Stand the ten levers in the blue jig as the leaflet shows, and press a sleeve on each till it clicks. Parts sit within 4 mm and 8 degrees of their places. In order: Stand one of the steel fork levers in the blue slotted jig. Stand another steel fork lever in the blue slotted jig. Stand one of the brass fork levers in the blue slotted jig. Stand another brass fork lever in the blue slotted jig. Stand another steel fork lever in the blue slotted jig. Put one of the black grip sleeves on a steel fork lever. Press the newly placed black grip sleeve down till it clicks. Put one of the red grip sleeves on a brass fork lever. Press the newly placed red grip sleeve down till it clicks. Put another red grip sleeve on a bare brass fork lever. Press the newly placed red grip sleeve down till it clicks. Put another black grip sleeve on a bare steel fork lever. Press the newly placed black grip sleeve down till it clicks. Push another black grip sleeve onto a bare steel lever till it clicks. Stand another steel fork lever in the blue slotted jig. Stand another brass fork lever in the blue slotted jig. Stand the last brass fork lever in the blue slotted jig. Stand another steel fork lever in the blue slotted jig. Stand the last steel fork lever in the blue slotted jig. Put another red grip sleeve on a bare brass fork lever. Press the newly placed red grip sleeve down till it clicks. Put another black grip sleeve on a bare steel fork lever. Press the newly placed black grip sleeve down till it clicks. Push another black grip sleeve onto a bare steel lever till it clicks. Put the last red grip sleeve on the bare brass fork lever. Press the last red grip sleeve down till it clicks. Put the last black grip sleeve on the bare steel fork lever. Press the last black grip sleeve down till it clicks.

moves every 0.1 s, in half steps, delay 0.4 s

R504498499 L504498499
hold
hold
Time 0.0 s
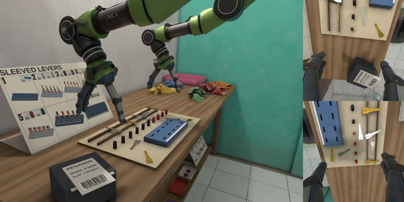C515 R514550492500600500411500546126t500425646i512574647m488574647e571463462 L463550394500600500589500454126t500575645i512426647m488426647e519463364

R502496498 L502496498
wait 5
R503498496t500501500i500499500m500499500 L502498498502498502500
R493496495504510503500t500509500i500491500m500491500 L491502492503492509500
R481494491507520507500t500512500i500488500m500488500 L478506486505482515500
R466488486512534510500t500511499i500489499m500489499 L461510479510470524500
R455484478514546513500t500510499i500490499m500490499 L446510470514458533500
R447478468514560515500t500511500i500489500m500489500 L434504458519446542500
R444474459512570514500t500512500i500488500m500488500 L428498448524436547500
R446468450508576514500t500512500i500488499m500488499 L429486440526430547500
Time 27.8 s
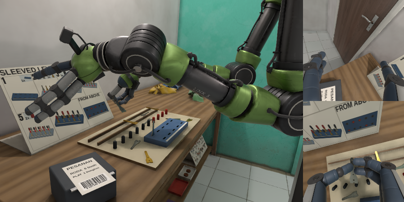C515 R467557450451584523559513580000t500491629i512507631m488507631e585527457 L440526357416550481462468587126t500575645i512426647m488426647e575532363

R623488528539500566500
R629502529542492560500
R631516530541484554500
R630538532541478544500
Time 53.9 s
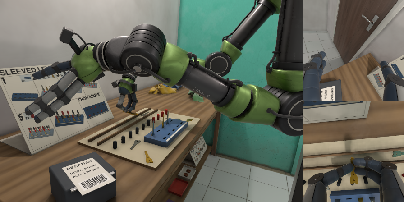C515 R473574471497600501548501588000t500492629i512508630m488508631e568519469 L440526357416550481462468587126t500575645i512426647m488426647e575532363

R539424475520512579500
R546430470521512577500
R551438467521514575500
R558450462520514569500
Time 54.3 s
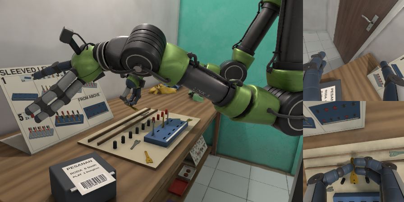C515 R475565469469595508550509586000t500492629i512508630m488508631e585527465 L440526357416550481462468587126t500575645i512426647m488426647e575532363

R565460457521514565500
R572474450523512561500
R577488445527510556500
R582504442527510552500
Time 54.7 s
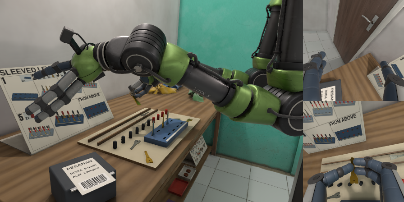C515 R481553465434572520549521584000t500492629i512508630m488508631e611533460 L440526357416550481462468587126t500575645i512426647m488426647e575532363

R584520440530510546500
R582540442531510540500
R575556446532508534500
R559566456530508528500
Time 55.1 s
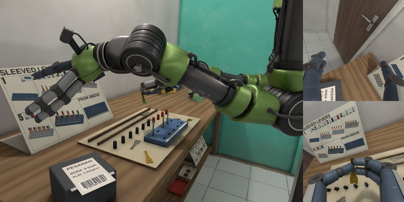C515 R491547457416542533547527584000t500492629i512508630m488508631e632532460 L440526357416550481462468587126t500575645i512426647m488426647e575532363

R542568469527508519500
R524562482520508512500
R510554492515508507500
R502542498510506502500
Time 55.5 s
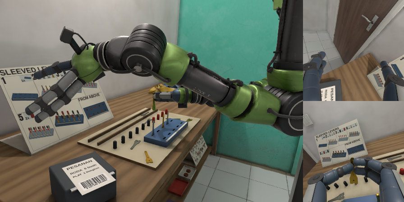C515 R503552448411515543545523586000t500492629i512508630m488508631e641529467 L440526357416550481462468587126t500575645i512426647m488426647e575532363

R498532500506504499500
R498520500
R500510500
hold
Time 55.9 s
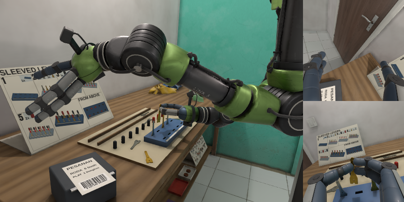C515 R508562444412501548547516587000t500492629i512508630m488508631e636530469 L440526357416550481462468587126t500575645i512426647m488426647e575532363

hold
R504506501502492502500
R508512501506484503500
R508518501506482503500
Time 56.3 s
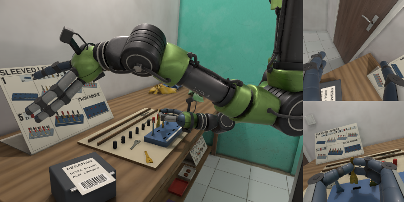C515 R508566444413500549549514586000t500492629i512508630m488508631e634531468 L440526357416550481462468587126t500575645i512426647m488426647e575532363

R506518501
R502514500
R500510502
R500506502500498500500
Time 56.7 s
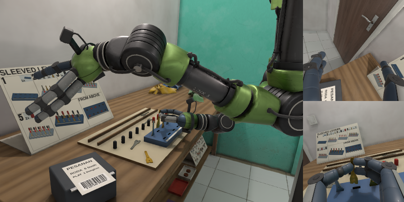C515 R508567444411498546546513588000t500491629i512508630m488508631e635531468 L440526357416550481462468587126t500575645i512426647m488426647e575532363

R501504504502498500500
R502504500509498496500
R501506496516500493500
R497508491518500491500m500496498
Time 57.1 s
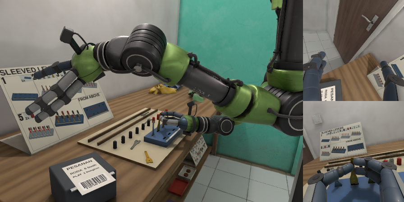C515 R509569444409497541541512590000t500491629i512508630m488508631e635531467 L440526357416550481462468587126t500575645i512426647m488426647e575532363

R496510489518500489500
R497512491516500493500
R499512494511500494500
R501512496
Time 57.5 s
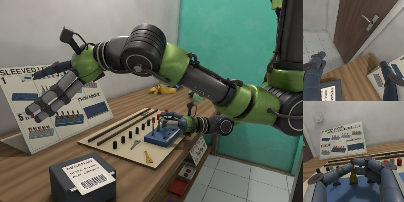C515 R508570444409497541540508591000t500491629i512508630m488508631e636531467 L440526357416550481462468587126t500575645i512426647m488426647e575532363

R500508498
hold
hold
hold
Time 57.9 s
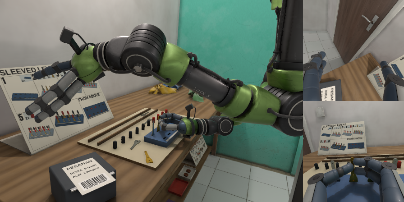C515 R508572443409498541541497591000t500491629i512508630m488508631e635531467 L440526357416550481462468587126t500575645i512426647m488426647e575532363

Rt500505497i500497499m500498499
Rt500502499i500499500m500499500
Rt500499500i500501500m500501500
Rt500497500i500502500m500502500
Rt500496500i500504500m500504500
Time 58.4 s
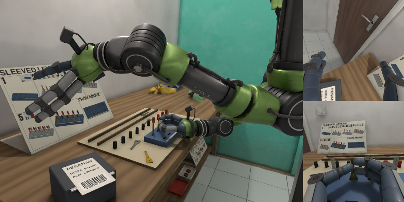C515 R508574443409498540541496591000t500491629i512508630m488508631e634531467 L440526357416550481462468587126t500575645i512426647m488426647e575532363

Rt500494500i500506500m500506500
hold
hold
R504498499
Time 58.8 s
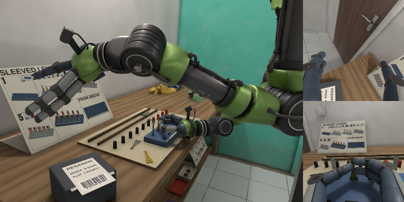C515 R508574443409498540541496591001t500491629i512509631m488509631e634531467 L440526357416550481462468587126t500575645i512426647m488426647e575532363

R516488493498496502500
R528474489497494504500
R534466490496492499500
R535462498495494493500
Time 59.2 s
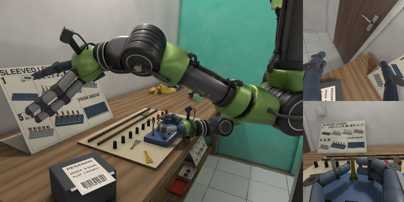C515 R508574443409498540541496591012t500485629i512514631m488514631e634531467 L440526357416550481462468587126t500575645i512426647m488426647e575532363

R530460516493496484500
R525460533490500476500
R520460557486504463500
R517464574483508450500
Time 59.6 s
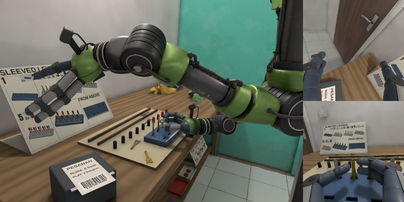C515 R511571442408498538538498592013t500485629i512515631m488514631e638530469 L440526357416550481462468587126t500575645i512426647m488426647e575532363

R515470584480510442500
R515478586477510439500
R515484584475510438500
R514490582475510438500
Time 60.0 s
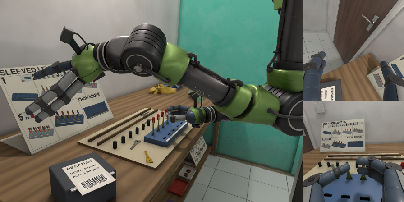C515 R515565446408512537537498593013t500485629i512515631m488514631e648527471 L440526357416550481462468587126t500575645i512426647m488426647e575532363

R512496579477506439500
R512500581475502438500
R512506581475498437500
R511512583473496434500
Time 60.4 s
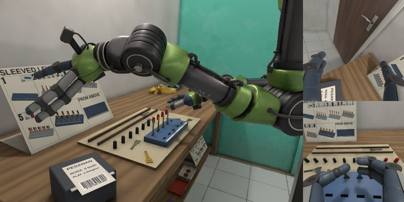C515 R517562460420546538541496591013t500485629i512515631m488514631e654525462 L440526357416550481462468587126t500575645i512426647m488426647e575532363

R511524583474492432500
R510534581472488430500
R508544570472484432500
R504546558473482438500
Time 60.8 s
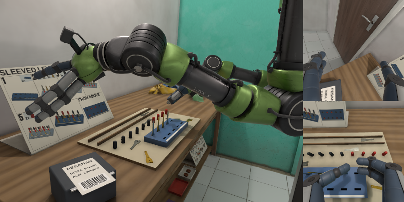C515 R519562473442575530541495591013t500485629i512515631m488514631e643529453 L440526357416550481462468587126t500575645i512426647m488426647e575532363

R503544539477484449500
R502538523483486460500
R502532511489492474500
R502526502493496482500
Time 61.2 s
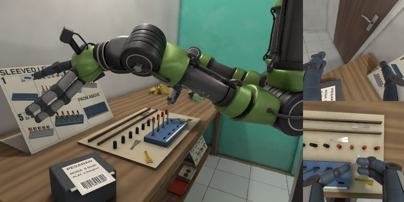C515 R521568485473595514534496594013t500485629i512515631m488514631e619533458 L440526357416550481462468587126t500575645i512426647m488426647e575532363

R502518500 L502498498
hold
hold
hold
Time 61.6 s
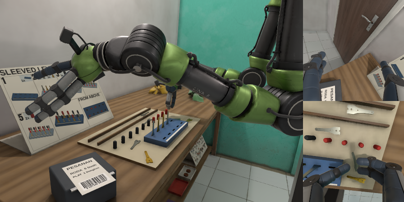C515 R522575490497600502525499597013t500485629i512515631m488514631e604532466 L440526357416550481462468587126t500575645i512426647m488426647e575532363

hold
R502518500
R502536500500498502500
R504546499
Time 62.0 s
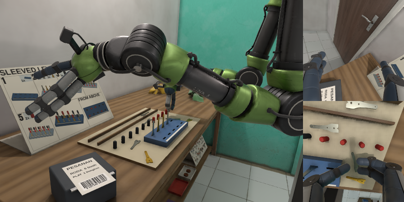C515 R522577490501600500525500597013t500485629i512515631m488514631e602531467 L440526357416550481462468587126t500575645i512426647m488426647e575532363

R502546498
R502538498
R502530500
R502520500
R502512500
